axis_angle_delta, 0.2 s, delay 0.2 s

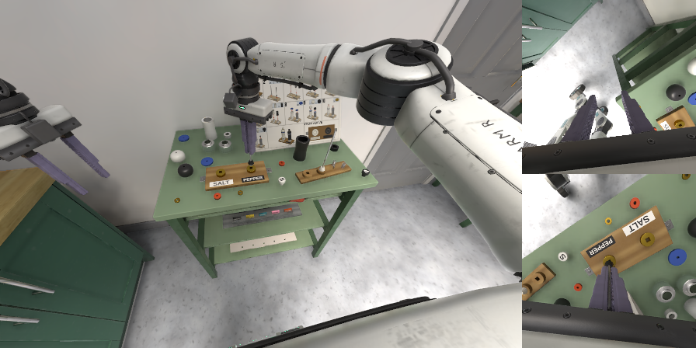R 599 -77 111, -1 -1 -100, 66 75 -1, 5. L 518 337 142, -9 -15 -98, 86 -52 0, 48. Base. Camera 148 -17 468, 68 -14 -72, -21 -98 0

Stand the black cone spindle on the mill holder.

right position: 0.1 0.1 -0.9; rotation: 0.64 -0.73 -0.25 0.1; gripper: 0.0
left position: 0.0 0.0 0.0
